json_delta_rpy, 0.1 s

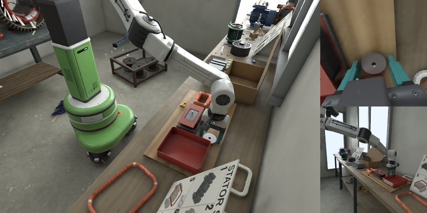R 922 -240 29, 0 0 -100, 100 -1 0, 64. Base. Camera 968 -796 636, -34 67 -65, 89 47 1

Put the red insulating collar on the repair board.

{"arm": {"position": {"x": -1.3, "y": 0.7, "z": 17.8}, "grip": 0.89}}
